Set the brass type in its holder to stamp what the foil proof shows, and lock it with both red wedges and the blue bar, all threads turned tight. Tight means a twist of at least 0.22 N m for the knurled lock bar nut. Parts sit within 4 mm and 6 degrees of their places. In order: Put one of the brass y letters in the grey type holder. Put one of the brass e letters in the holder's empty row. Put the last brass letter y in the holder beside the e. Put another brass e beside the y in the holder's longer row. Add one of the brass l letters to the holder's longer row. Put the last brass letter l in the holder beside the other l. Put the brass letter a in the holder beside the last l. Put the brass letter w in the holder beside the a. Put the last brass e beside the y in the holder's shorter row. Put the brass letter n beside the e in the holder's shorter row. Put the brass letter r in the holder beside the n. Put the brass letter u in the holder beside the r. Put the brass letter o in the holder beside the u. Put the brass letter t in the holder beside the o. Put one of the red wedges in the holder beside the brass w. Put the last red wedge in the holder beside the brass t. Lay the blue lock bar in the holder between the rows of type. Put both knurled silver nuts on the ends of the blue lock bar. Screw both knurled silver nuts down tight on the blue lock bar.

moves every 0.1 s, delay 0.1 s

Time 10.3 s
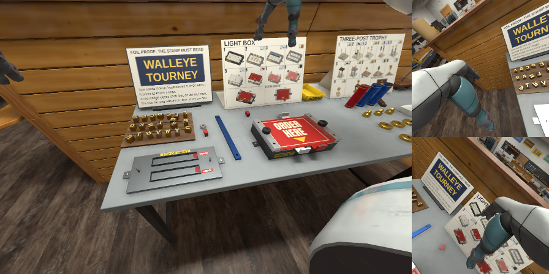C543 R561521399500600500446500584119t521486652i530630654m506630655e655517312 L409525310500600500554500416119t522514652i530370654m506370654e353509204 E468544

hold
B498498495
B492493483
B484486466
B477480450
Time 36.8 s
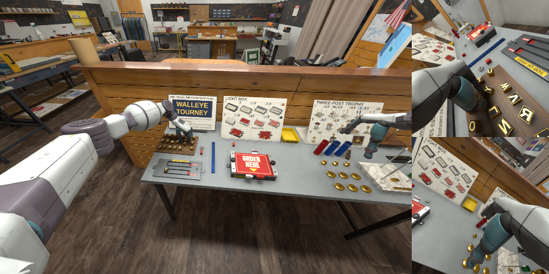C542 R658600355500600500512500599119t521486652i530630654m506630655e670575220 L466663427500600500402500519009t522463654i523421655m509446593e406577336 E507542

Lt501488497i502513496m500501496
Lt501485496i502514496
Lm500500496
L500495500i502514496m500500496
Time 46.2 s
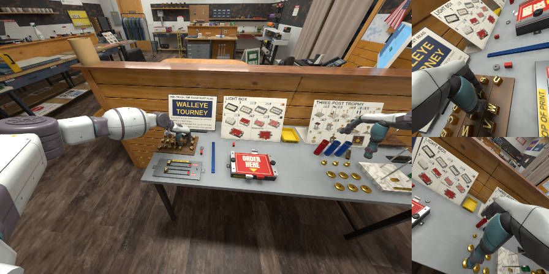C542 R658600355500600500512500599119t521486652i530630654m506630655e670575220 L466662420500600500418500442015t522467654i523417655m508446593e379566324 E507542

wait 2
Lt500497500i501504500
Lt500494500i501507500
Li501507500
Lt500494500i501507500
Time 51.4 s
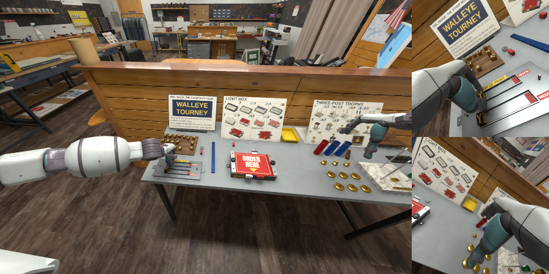C542 R658600356500600500512500599119t521486652i530630654m506630655e670575221 L451662380500600500493500400011t522464653i524422655m508444578e354573296 E507542

Lt500501500i500499500
Lt500503500i500496500
Lt500505500i499494500m500501505
Lt500504500i499496500m500502509
Lt500501500m500502509
Lt499498500m500501508
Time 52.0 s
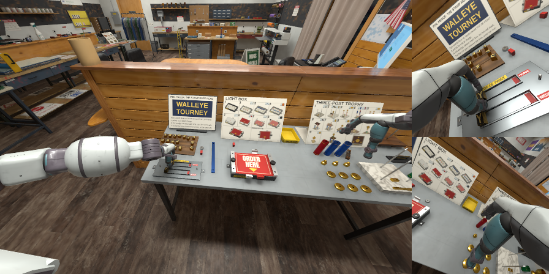C542 R658600356500600500512500599119t521486652i530630654m506630655e670575221 L451662380500600500493500400017t522469654i524417655m508445583e354573296 E507542

Lm500500506
Lm500500503
Lm500499502
hold
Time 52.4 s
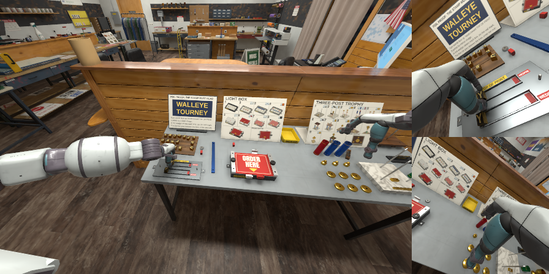C542 R658600356500600500512500599119t521486652i530630654m506630655e670575221 L451662380500600500493500400015t521467654i523417655m509446592e354573296 E507542

L500499500m500500502
L500494500m500500501e499494501
L499488500
L497482503500502500500
L491480510499506500500
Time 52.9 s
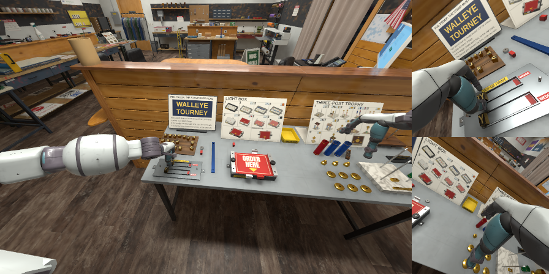C542 R658600356500600500512500599119t521486652i530630654m506630655e670575221 L451659380500600500493500400015t521467654i523417655m509446593e354571296 E507542

L478481527499515500500
L466485540499523500500
L463492543500524499500
L466497540500522498500e498482503
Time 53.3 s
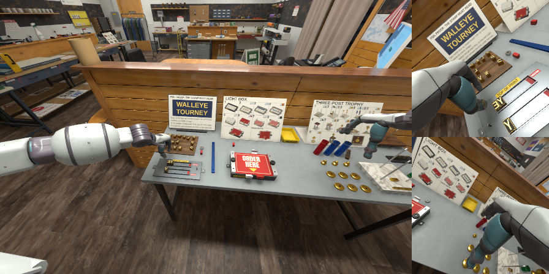C542 R658600356500600500512500599119t521486652i530630654m506630655e670576221 L441652391499600499470499405015t521467654i523417655m509446593e351565295 E507542

L469501537500520499500e503484509
L471502536501519499500e506490512
L473505532501518499500
L479509523500513500500
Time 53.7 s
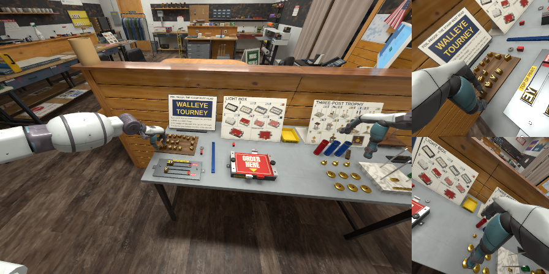C542 R658600356500600500512500599119t521486652i530630654m506630655e670575221 L429653406500600500444500417015t521467654i523417655m509446593e352559297 E507542

L487508516501509500500
L494508508
L497507502500502500500
hold
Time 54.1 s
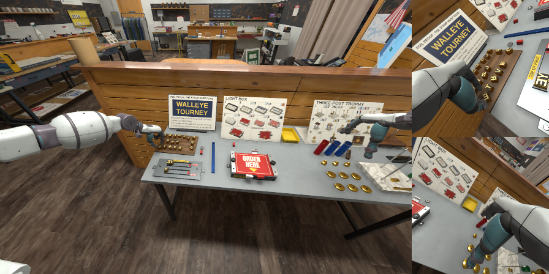C542 R658600355500600500512500599119t521486652i530630654m506630655e670575220 L424656411500600500435500424015t521467654i523417655m509446593e355562300 E507542

hold
hold
L500501500
hold
hold
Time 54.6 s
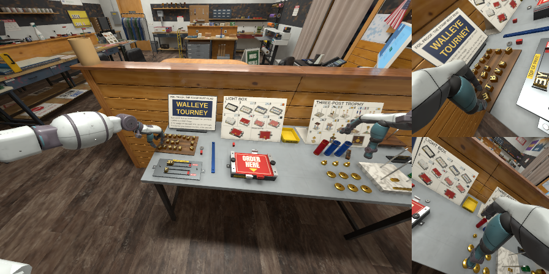C542 R658600355500600500512500599119t521486652i530630654m506630655e670575220 L424657411500600500435500424015t521467654i523417655m509446593e355562301 E507542

hold
L500502500
L500505500500499500500
L500506500
L500506500
L500506500
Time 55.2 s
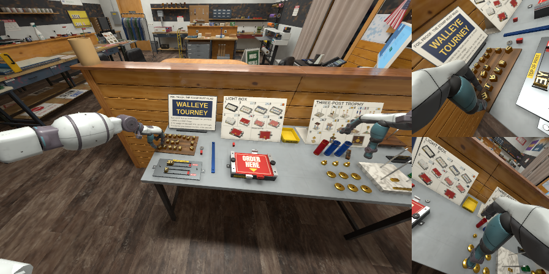C542 R658600355500600500512500599119t521486652i530630654m506630655e670575220 L424658411500600500436500424015t521467654i523417655m509446593e355563301 E507542

L500507500
L500506500
L500506500
L500505500
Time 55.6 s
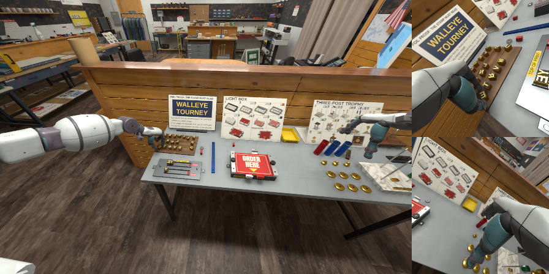C542 R658600355500600500512500599119t521486652i530630654m506630655e670575220 L424661411500600500436500424015t521467654i523417655m509446593e355564301 E507542

L500504500
hold
hold
hold
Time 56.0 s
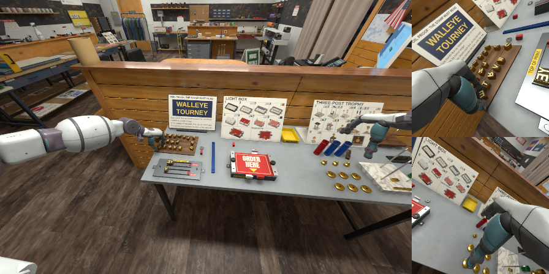C542 R658600355500600500512500599119t521486652i530630654m506630655e670575220 L424662411500600500436500423015t521467654i523417655m509446593e356565301 E507542

Lt500497500i500505500
Lt500494500i500507500
Li500507500
Lt500494500i500503500
Lt501496498i501506498
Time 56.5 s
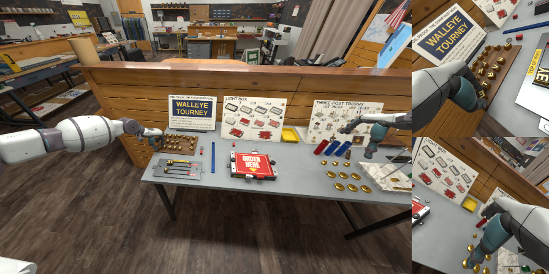C542 R658600355500600500512500599119t521486652i530630654m506630655e670575220 L424662411500600500436500423009t521463654i523422656m509446593e356564301 E507542

Lt501491497i502511496m500500497
Lt502486496i503516495m500501496
Lt501485496
L500498500m500500496
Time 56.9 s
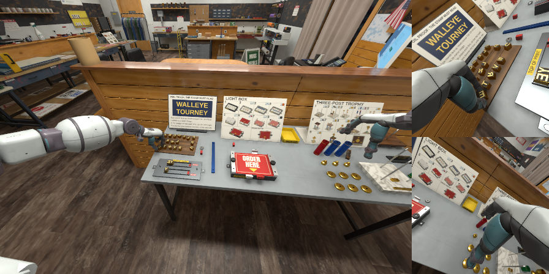C542 R658600355500600500512500599119t521486652i530630654m506630655e670575220 L424662411500600500436500423007t521463653i524424655m509446590e356564301 E507542

L500494500m500500496
L500488500t502486496m500500496
L501481499500499500500m500500496e496489497
L505478495500497500500
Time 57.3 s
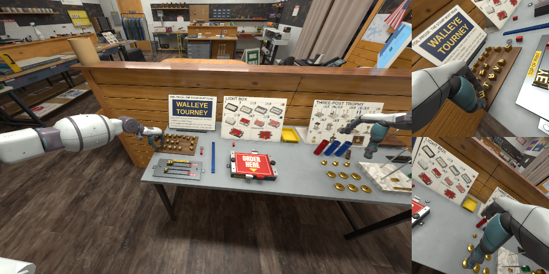C542 R658600355500600500512500599119t521486652i530630654m506630655e670575220 L424659411500600500436500423007t520462653i524423655m509446585e355564301 E507542

L515481484500492500500t503486496m500500496
L525487473499486500500e490501486
L531490467499482500500m500499497e490515482
L534493464500480500500e493524483
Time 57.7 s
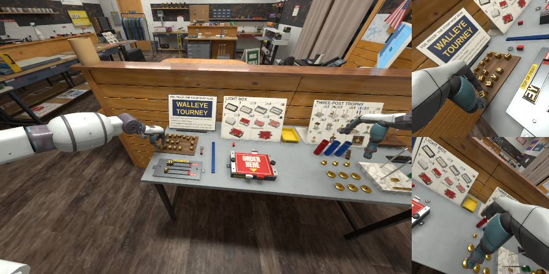C542 R658600356500600500512500599119t521486652i530630654m506630655e670576221 L431652404500600500447499415007t521462653i524423655m509446581e352560298 E507542

L537497461500479500500e497522489
L540501458500477500500m500499498e503519498
L542504458500476500500e509519505
L536509464500479501500e512520509
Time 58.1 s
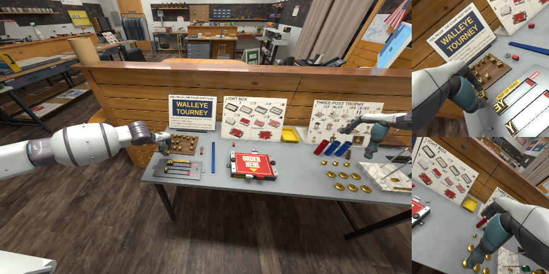C542 R658600355500600500512500599119t521486652i530630654m506630655e670575220 L446651388501600500476500403008t521462653i524423655m509444579e351569293 E507542

L526513474500485501500e512518510
L513516486
L505514495500498500500
L500509500
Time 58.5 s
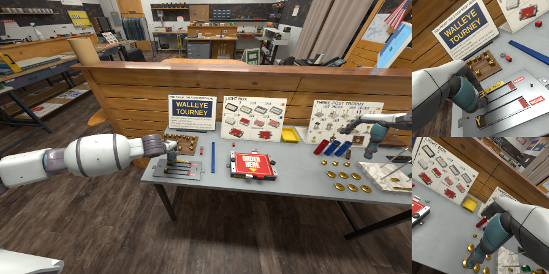C542 R658600355500600500512500599119t521486652i530630654m506630655e670575220 L455656379500600500493500400008t521462653i524423655m509444578e355576296 E507542

L500507499499500500500
L500503500
hold
hold
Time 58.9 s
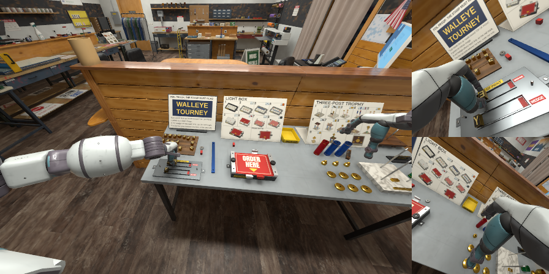C542 R658600355500600500512500599119t521486652i530630654m506630655e670575220 L455658379500600500494500400008t521462653i524423655m509444578e355577296 E507542

hold
hold
L500501500500498500500
L500503501500496500500
L501504502500496500500
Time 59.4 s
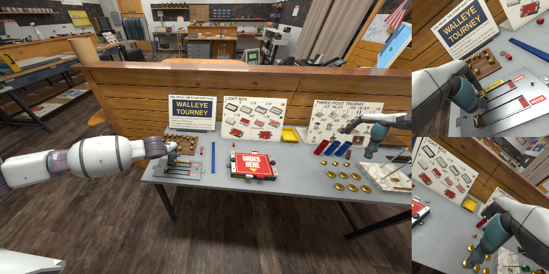C542 R658600355500600500512500599119t521486652i530630654m506630655e670575220 L455659379500600500495500400008t521462653i524423655m509444578e356577296 E507542

L501504502
L500505501
L499505500t504486496
L498505500
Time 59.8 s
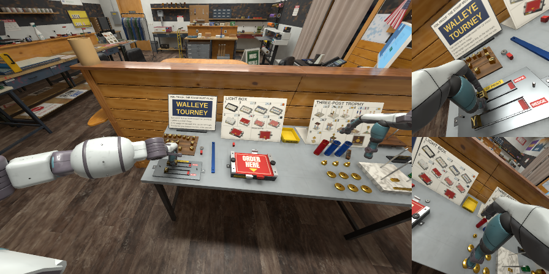C542 R658600355500600500512500599119t521486652i530630654m506630655e670575220 L455660379500600500498500400008t521462653i524424655m509444578e356579297 E507542

L498503500
L498502501
L498501501
L498501501
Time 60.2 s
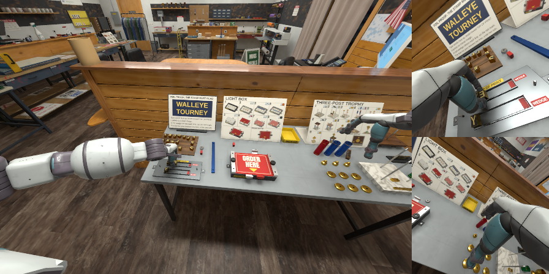C542 R658600355500600500512500599119t521486652i530630654m506630655e670575220 L455662379500600500498500400008t522463653i524424655m509444578e356579296 E507542

Lt503486496i501513496
Lt501493498i500506498
L500501500t501500500i501500500
Lt500501500i500499500
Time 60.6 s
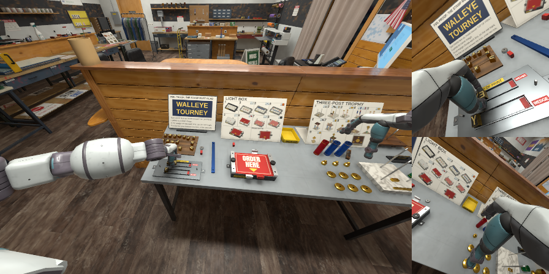C542 R658600355500600500512500599119t521486652i530630654m506630655e670575220 L454662379500600500498500400009t522464653i524424655m509444578e356579296 E507542

Li500499500
Li500499500
Lt500501500i500498500
Lt500504500i500496500
hold
Li499497500m500501502
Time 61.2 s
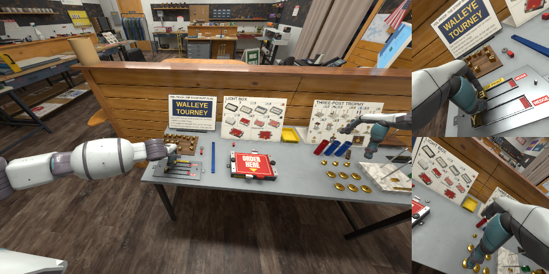C542 R658600355500600500512500599119t521486652i530630654m506630655e670575220 L454662379500600500498500400015t522467653i524420655m509444578e356579296 E507542

Lt500499500i499498500m500501507
hold
Lm500500507
Lm500500503
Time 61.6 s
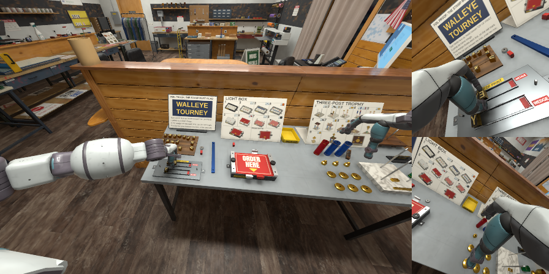C542 R658600355500600500512500599119t521486652i530630654m506630655e670575220 L454662379500600500498500400016t522467653i523417655m509445584e356579296 E507542

Lm500500503
Lm500500503
L500496500
L500491500m500500503
L500485504m500500503
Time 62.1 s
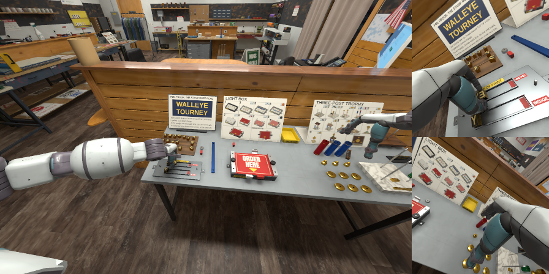C542 R658600355500600500512500599119t521486652i530630654m506630655e670575220 L454661379500600500498500400015t522467653i523417655m509446589e356579296 E507542

L499480509500501500500
L499479527500503500500m500500502e504489510
L497482549500505500500e511490519
L497490566500507500500e519494526
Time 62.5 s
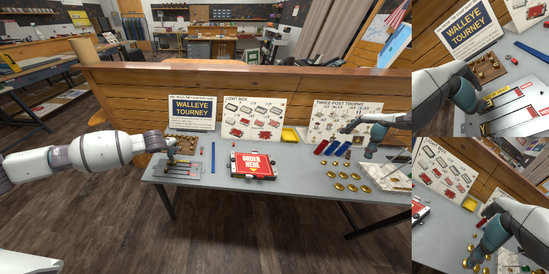C542 R658600356500600500512500599119t521486652i530630654m506630655e670575221 L454654387500600500495500400015t522467653i523417655m509446592e356576298 E507542

L496497572500507500500e523499528
L497501567501507500500e525501527
L497504556501506500500e523503523
L498507540501504500500e518504517
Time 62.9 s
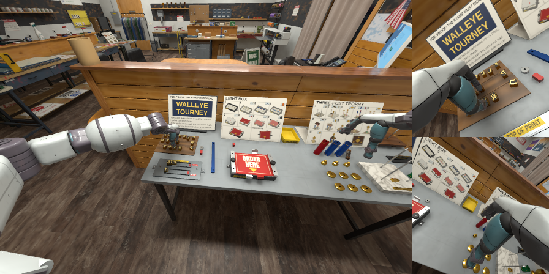C542 R658600355500600499512501599119t521486652i530630654m506630655e670575220 L452653414500600499485499401015t522467653i523417655m509446592e365575309 E507542

L498509527501502500500e513505511
L499510514502501500500e508504505
L499507506e503503501
L499504501
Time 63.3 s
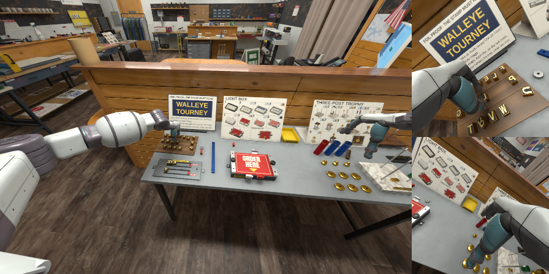C542 R658600356500600500512500599119t521486652i530630654m506630655e670575220 L452656424500600500482500402015t522467653i523417655m509446592e371576315 E507542

L500504499500500500500
hold
hold
hold
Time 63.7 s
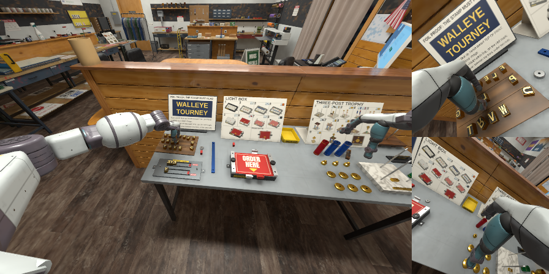C542 R658600355500600500512500599119t521486652i530630654m506630655e670575221 L452657424500600500482500402015t522467653i523417655m509446592e372577315 E507542

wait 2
L500501500
L500504501500499500500
L500506501
L500506500500499500500
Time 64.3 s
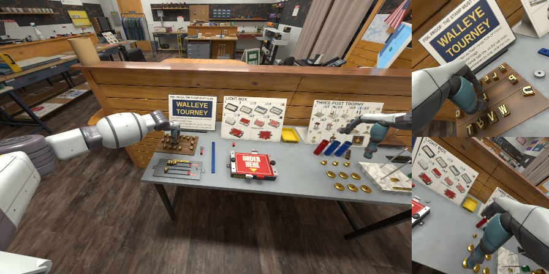C542 R658600356500600500512500599119t521486652i530630654m506630655e670575221 L452657424500600500483500401015t522467653i523417655m509446592e372577315 E507542

L500506500
L501506500
L501506500
L500506500
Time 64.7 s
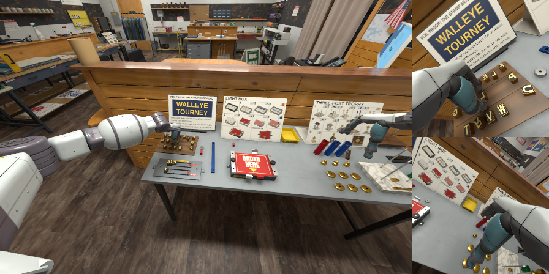C542 R658600355500600500512500599119t521486652i530630654m506630655e670575221 L452660424500600500484500401015t522467653i523417655m509446592e373578315 E507542

L499506500
L499505500
hold
hold
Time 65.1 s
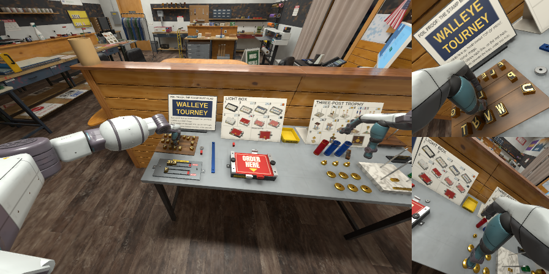C542 R658600355500600500512500599119t521486652i530630654m506630655e670575221 L452662424500600500484500401015t522467653i523417655m509446592e373580315 E507542

hold
Lt500498500i500503500
Lt499495500i500506500
hold
Lt500496500i501506500
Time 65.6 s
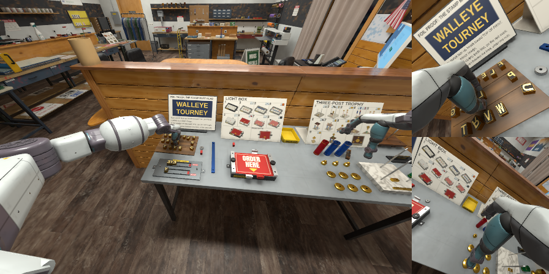C542 R658600355500600500512500599119t521486652i530630654m506630655e670575221 L452662424500600500484500401011t521464653i523420655m509446592e373580315 E507542

Lt500499500i500502500
Lt501494499i501507498m500500499
Lt501489497i502512496m500501496
Lt502486496i503515495
L500499500m500500496
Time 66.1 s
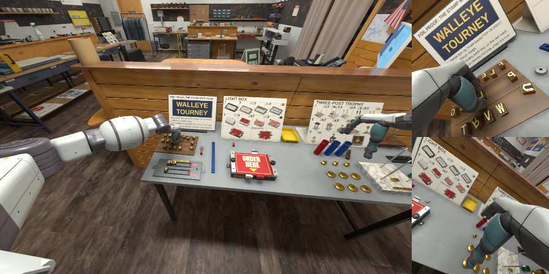C542 R658600355500600500512500599119t521486652i530630654m506630655e670575221 L452662424500600500484500401008t521463653i524423655m509446591e373580315 E507542

L500494500t502485496i502514496m500500496
L501488500m500500496
L501481499m500500496
L502478491500499500500
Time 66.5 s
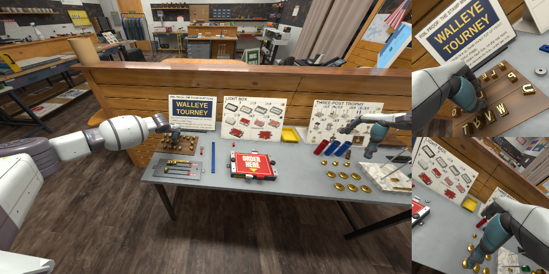C542 R658600355500600500512500599119t521486652i530630654m506630655e670575220 L452660424500600500484500401007t521462653i524423655m509446586e373579314 E507542

L505478471500498500500m500500496e483489489
L509483451500497500500e478491482
L511489439499497500500m500500497e477495478
L512495435499497500500m500499498e480499478
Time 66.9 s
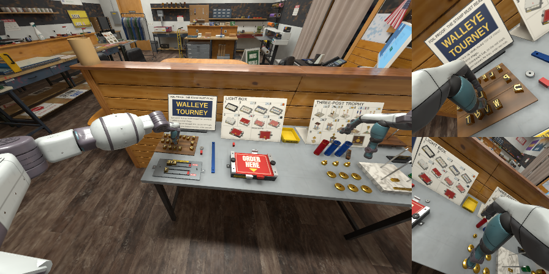C542 R658600355500600500512501599119t521486652i530630654m506630655e670575220 L454652413500600501486501401007t521462653i524423655m509446581e367575310 E507542

L512501434499497500500e482502479
L512507438499497500500e486504482
L510510450m500499499
L507513465499498500500
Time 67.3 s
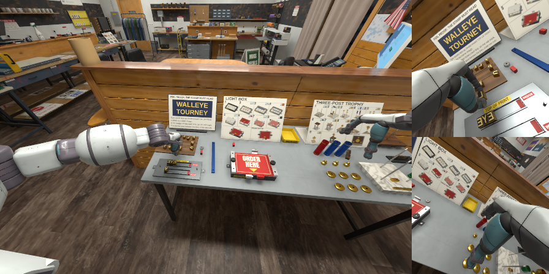C542 R658600355500600500512500599119t521486652i530630654m506630655e670575220 L459651388500600501491501400008t521462653i524423655m509445580e359576301 E507542

L504515481
L502514494
L501510500
L500506501
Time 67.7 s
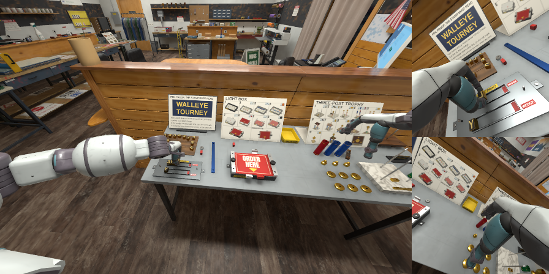C542 R658600355500600500512500599119t521486652i530630654m506630655e670575221 L461657378500600501492501400008t521462653i524423655m509444579e358579299 E507542

L500502500
hold
hold
hold
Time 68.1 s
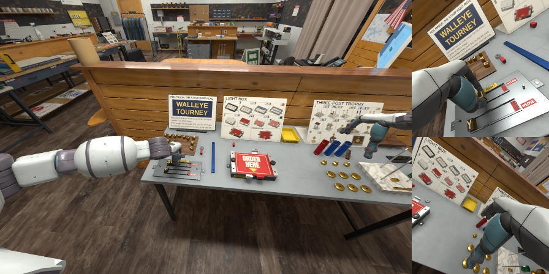C542 R658600355500600500512500599119t521486652i530630654m506630655e670575220 L461659378500600500492500400008t521462653i524423655m509444579e358579299 E507542

hold
L500501500
L500502501
L500503501
L500504500
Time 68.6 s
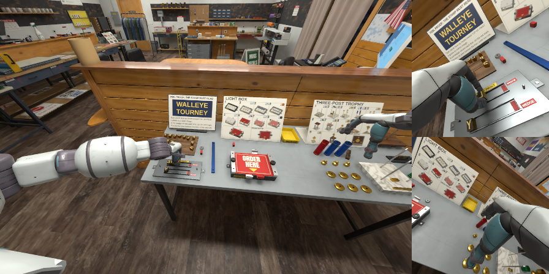C542 R658600355500600500512500599119t521486652i530630654m506630655e670575220 L461659379500600500492500400008t521462653i524423655m509444579e358580299 E507542

L500505500
L499506500
L499505500t504485496
L498503500
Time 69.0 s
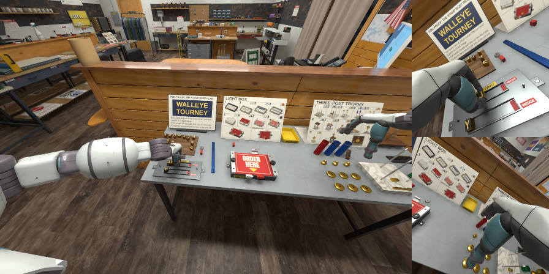C542 R658600355500600500512500599119t521486652i530630654m506630655e670575221 L461661379500600500492500400008t521462653i524423655m509444579e359580299 E507542

L498501500
L497501500
hold
Lt502487496i502513496
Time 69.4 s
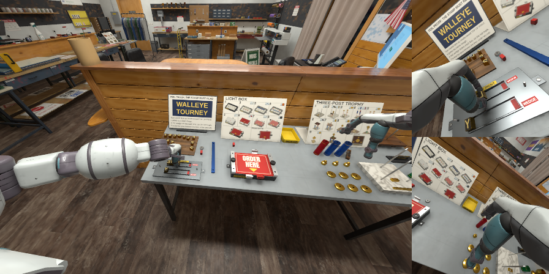C542 R658600355500600500512500599119t521486652i530630654m506630655e670575220 L460662379500600500492500400008t522462653i524423655m509444579e358581298 E507542

Lt501494499i501506499
Lt500501500i500499500
hold
Lt500501500
Li500499500
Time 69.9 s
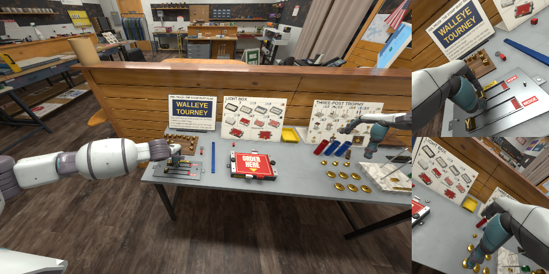C542 R658600355500600500512500599119t521486652i530630654m506630655e670575220 L460662379500600500492500400011t522464653i524421655m509444579e358581298 E507542

Lt500502500i499498500
Lt500504500i499496500
hold
Lt500501500m500501505
Lm500500507
Lm500500507
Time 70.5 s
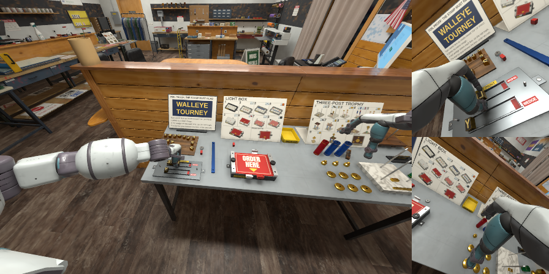C542 R658600355500600500512500599119t521486652i530630654m506630655e670575220 L460662379500600500492500400016t522468653i523418655m509445580e358581298 E507542

Lm500499505
Lm500499504
Lm500500503
Lm500500503
